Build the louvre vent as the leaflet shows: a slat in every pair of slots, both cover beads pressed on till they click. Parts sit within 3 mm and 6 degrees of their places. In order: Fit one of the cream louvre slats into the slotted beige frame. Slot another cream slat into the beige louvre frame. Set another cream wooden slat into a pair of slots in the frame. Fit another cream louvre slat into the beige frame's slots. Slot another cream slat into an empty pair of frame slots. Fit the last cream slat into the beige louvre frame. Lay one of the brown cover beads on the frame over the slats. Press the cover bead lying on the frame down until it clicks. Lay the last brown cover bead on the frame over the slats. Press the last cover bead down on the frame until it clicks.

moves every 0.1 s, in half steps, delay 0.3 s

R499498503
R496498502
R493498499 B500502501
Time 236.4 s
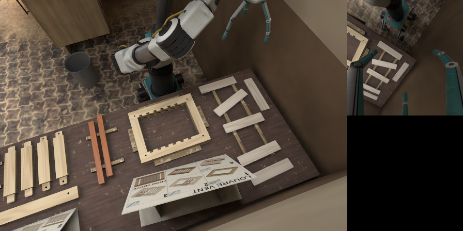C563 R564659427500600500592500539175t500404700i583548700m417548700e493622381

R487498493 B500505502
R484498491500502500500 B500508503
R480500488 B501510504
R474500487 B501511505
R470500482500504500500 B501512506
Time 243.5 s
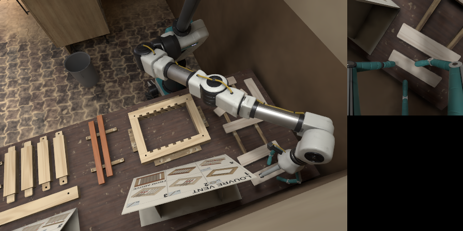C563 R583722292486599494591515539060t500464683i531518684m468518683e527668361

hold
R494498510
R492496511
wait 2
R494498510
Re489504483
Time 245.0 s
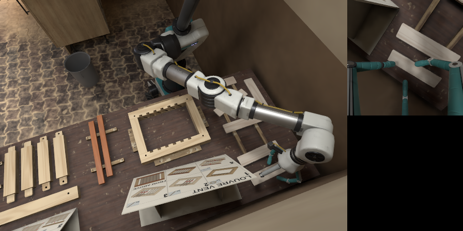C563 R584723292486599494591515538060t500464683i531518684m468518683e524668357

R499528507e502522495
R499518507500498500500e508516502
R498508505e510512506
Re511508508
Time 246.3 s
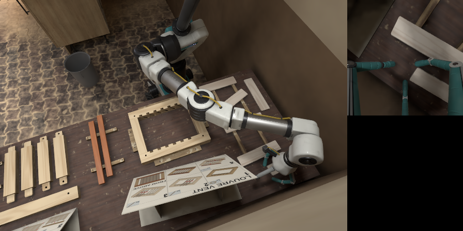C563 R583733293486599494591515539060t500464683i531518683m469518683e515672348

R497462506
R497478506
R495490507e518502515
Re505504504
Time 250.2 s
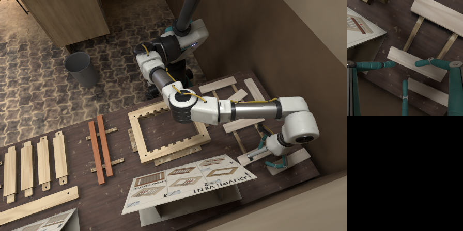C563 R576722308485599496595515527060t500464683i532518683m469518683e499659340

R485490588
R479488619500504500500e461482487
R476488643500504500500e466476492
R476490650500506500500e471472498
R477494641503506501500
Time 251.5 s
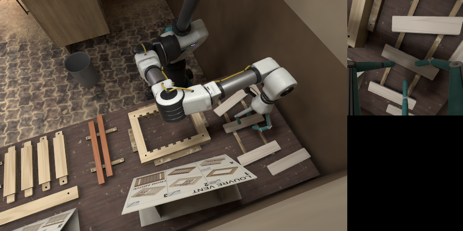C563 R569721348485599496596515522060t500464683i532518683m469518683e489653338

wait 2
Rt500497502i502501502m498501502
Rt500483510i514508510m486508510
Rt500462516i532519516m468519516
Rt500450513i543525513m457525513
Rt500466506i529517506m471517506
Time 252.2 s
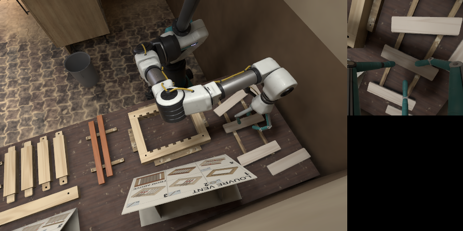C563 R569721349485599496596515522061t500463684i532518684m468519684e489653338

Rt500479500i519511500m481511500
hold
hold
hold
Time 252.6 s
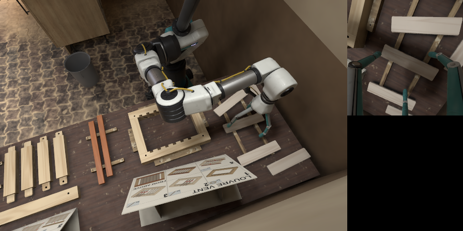C563 R569721349485599496596515522163t500411700i576544700m424544700e489653338

R501496513499512498500t500506500i494497500m505496500
R500494525498524496500t500512500i489494500m510494500
R498488547497546495500t500511500i490494500m510494500e492478507
R499484560496562493500t500511500i490494500m510494500
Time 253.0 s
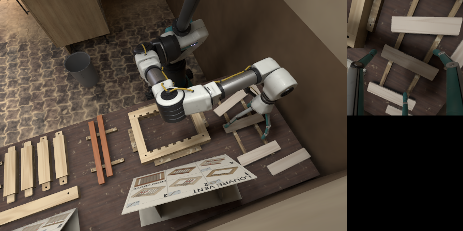C563 R569721349485599496596515522175t500403700i583548699m417548699e489653338

R498480572495576491500t500511500i490494500m510494500
R500480578495580491500t500511500i490494500m510494500
R498480579495582491500t500511500i490494500m510494500e491458516
R498480579493582492500t500511500i490494500m510494500e497454524
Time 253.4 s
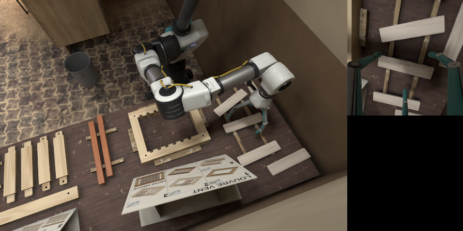C563 R569720356488599498599512496148t500419700i569540700m430540700e488650339

R500480578493582492500t500511500i490494500m510494500e499446530
R499482576492580493500t500511500i490494500m510494500
R500490566494568494500t500511500i490494500m510494500
R500500550495552496500t500511500i490494500m510494500
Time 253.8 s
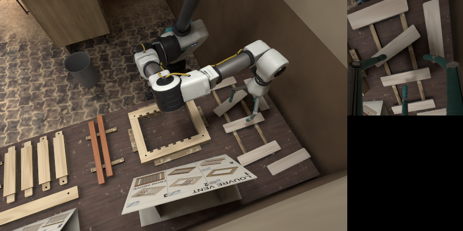C563 R569717369492600499586506450118t500434700i556532699m444532700e487642343

R502508529499530498500t500511500i490494500m511494500
R499508514t500512500i491495500m510495500
R499506507500504500500t500506499i493496499m507496499
Rt500520496i475485495m525486495
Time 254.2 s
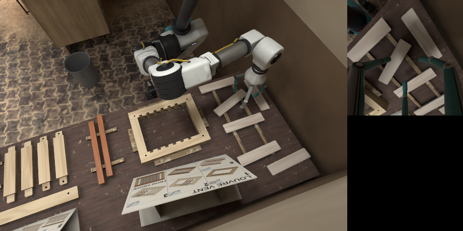C563 R569716379495600497562501421089t500448700i543525699m456525700e488634348

Rt500503500i496498500m504498500
Rt500498501i505503501m495503501
hold
hold
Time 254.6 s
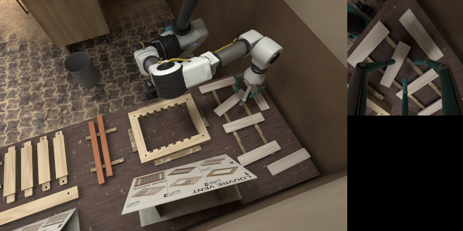C563 R569717380495600498559501419048t500466698i525514697m475514697e488633349

hold
hold
B501500500
B510498502
R501498502 B524496506
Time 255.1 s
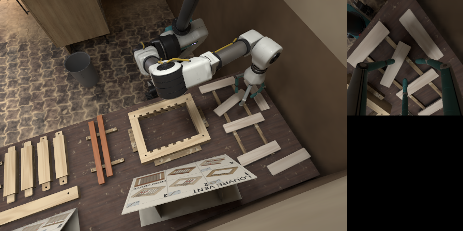C563 R569717380495600498559501419070t500459700i536521699m464521699e488633349

B536494509
B539494510
B532495508
B516497504
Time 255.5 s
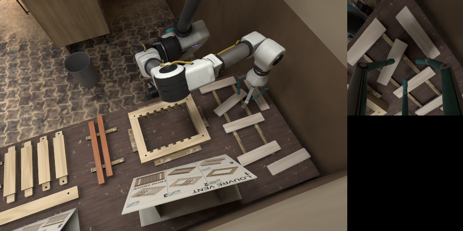C563 R572717375495600497560501420070t500459700i536521699m464521699e490633345

hold
hold
hold
hold
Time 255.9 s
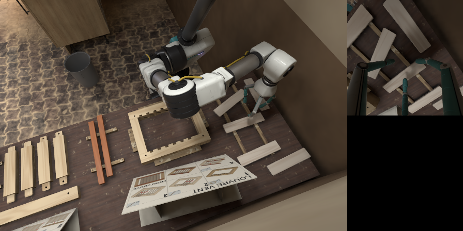C563 R577717366495600498561501421070t500459700i536521699m464521699e497633333

hold
hold
Rt500497501i502501501m498501501
Rt500484503i514508503m486508503
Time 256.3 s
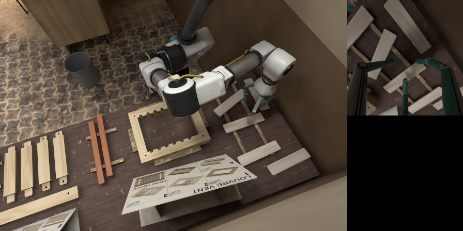C563 R577717367495600498561501421070t500459700i536521699m464521699e497633333

Rt500466503i530518503m470518503
Rt500461500i540523500m460523500
Rt500463497i533519497m467519497
hold
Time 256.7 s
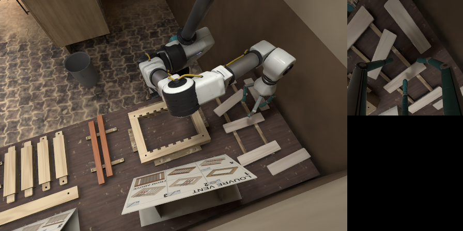C563 R577717367495600497561501421090t500448702i544526702m456526702e497633333

hold
hold
hold
R506500490500494500500t500505500i495497500m505497500
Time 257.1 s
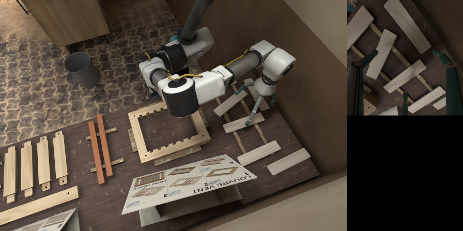C563 R577717367495600497561501421175t500405700i583548700m417548700e497633333

R512500477501484502500t500511500i491495500m509494500
R522502453504472503500t500511500i490494500m510494500
R530502438504460503500t500511500i491495500m509495500
R535502423504454503500t500511500i491494500m509495500
R537502418504450503500t500511500i491495500m509495500e520546482
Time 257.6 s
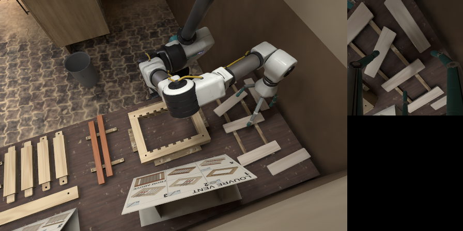C563 R578717364495600498565502424162t500412700i576544700m424544700e497634333

R539502417504450503500t500510500i491495500m509495500e523542487
R539502417502448504500t500510500i490495500m509495500
R539502417502448504500t500510500i490495500m509495500
R539502417502448504500t500510500i490494500m509495500
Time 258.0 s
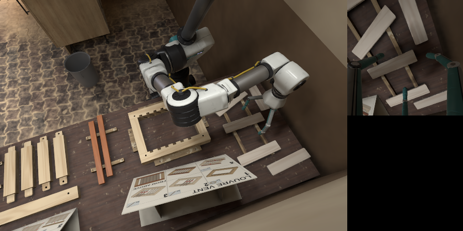C563 R584717352494600499583505444135t500426700i564537700m436537700e499642329

R539504417503448505500t500511500i490494500m509495500
R539502417502448504500t500511500i490494500m510494500e543534508
R538500420500448504500t500511500i490494500m510494500
R539502417500450504500t500511500i490494500m510494500
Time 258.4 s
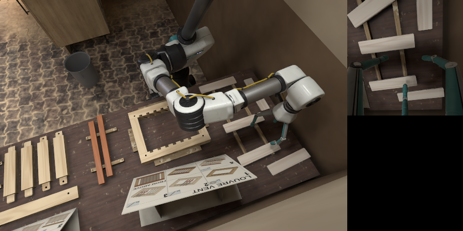C563 R590718337492600500595508471109t500439700i552530700m447531700e504648328

R540502419498450505500t500512492i490494491m510494495
R540502419498448505500t500511484i491494484m510494485
R539502421498448505500t500507499i492495498m509495500
R535504423500450504500t500517495i480489493m521488495
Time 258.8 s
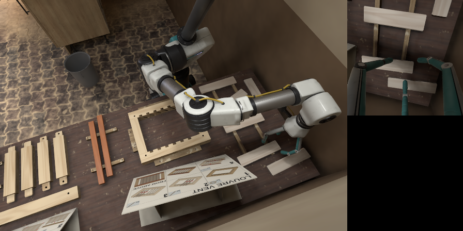C563 R596719322489599499599511501079t500454700i539523700m459523700e511653330

R529508436500458504500t500502498i499500499m502499499
R521512452499468503500t500509492i489494492m512493491
R513512474t500513492i485491491m516491489
R506512490t500494497i508504497m492505496
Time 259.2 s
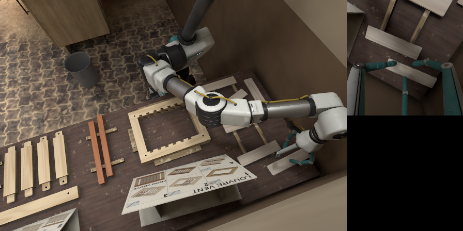C563 R603720308487599496594514530039t500472691i521512689m478513693e522659336

Rt500494500i507504501m492505501
Rt500485501i518511502m481511500
hold
hold
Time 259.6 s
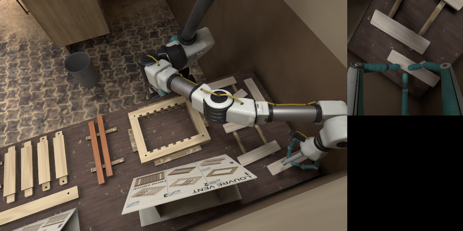C563 R605722303486599495591515540035t500473683i519511682m481511684e529663341

hold
Ri501500500
hold
hold
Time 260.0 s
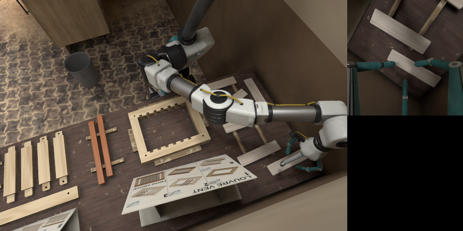C563 R605722303486599494591515540060t500464684i531518683m468518683e529663340

hold
hold
R496498505
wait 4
R497510504e507506505
R497522504500498500500e504510500
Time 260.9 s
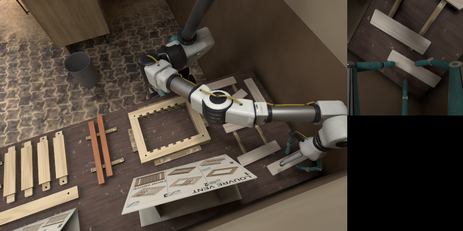C563 R605722303486599494591515540060t500464684i531518683m468518683e528663340

R497538504
R500546504
R499546503
R497538504
R497526504
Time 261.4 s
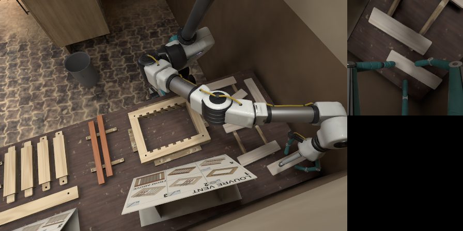C563 R605725303486599494590515540060t500464684i531518683m468518683e527663339

R499518503
hold
hold
hold
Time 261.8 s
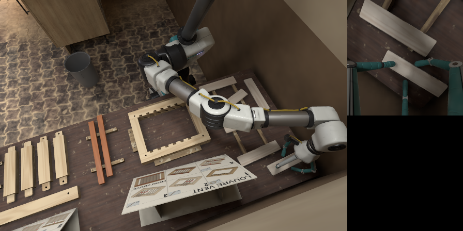C563 R604732303486599494590515540060t500464684i531518683m468518683e526667337

R500504504t500501500i498499500m502499500
R498508505t500505498i494497498m507496498
R498512505498500501500t500507498i491495498m509495498
R499512503t500506498i492496498m507496498
R499512503t500504498i495498498m506497498
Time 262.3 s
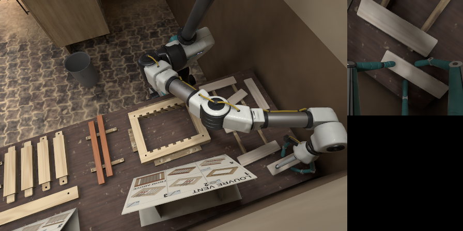C563 R605734303487599494590515540059t500464684i531518683m469518683e526667336

Rt500501499i497499498m504498498
Ri497500499
hold
hold
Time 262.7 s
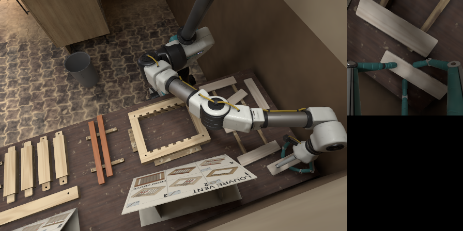C563 R605734303486599493590515540049t500469681i527514681m472515681e526668336

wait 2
R499506503
R499502503
R499486503
R497464504
R494438506500496500500
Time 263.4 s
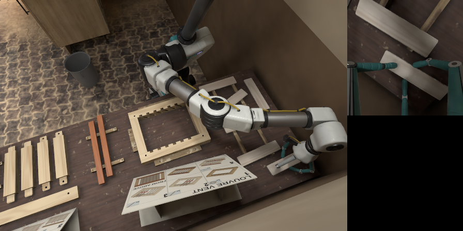C563 R605734303486599493590515540049t500470680i527514680m472515680e526668336

R487420509502488499500t500501499i496499498m504499498e493460508
R475424514503474496500t500502499i495498498m505499498
R459438520503456496500
R444454526504440495500
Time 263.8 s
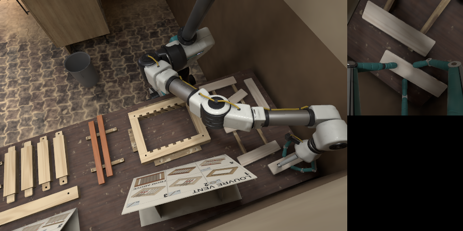C563 R604728303486599493590515541048t500470680i527515680m473514680e526666337

R436466533504430495500
R434472534507428496500e409488447
R436474533507430496500
R445476528507442496500
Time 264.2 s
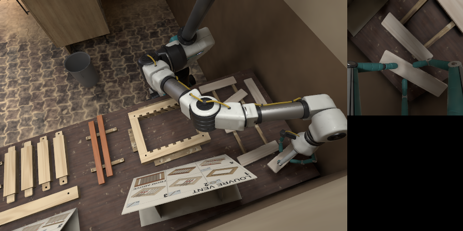C563 R598719306490599492576513563046t500472680i527514680m473514680e516658331

R458480523505458497500
R472488515502474499500
hold
R496496505501496502500
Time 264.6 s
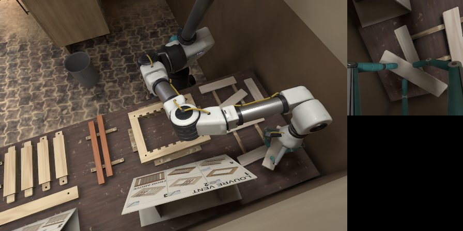C563 R588715311497600492547508588046t500472680i527514680m473514679e500656323

hold
R501498502
hold
hold
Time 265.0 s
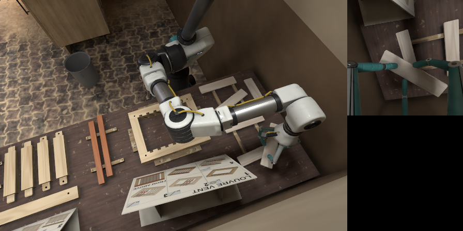C563 R585714313497600493540508592046t500472680i527514680m473514679e496656321

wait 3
R504498503
hold
hold
R501498502
hold
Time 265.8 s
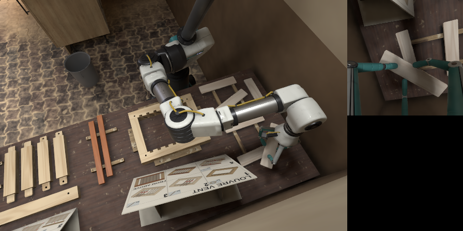C563 R585714313497600493540507591046t500472680i527514680m473514679e497656321

hold
B497502498
B487509493
B473518486
B461526481
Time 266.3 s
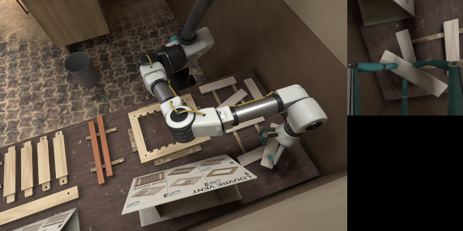C563 R586714312497600493540507591046t500472680i527514680m473514679e497656321

B456529479
B458528479
B467521483
B480512489
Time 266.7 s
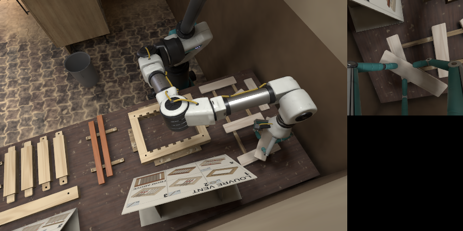C563 R580713323497600493544507590046t500472680i527514680m473514679e494656332

hold
hold
hold
hold
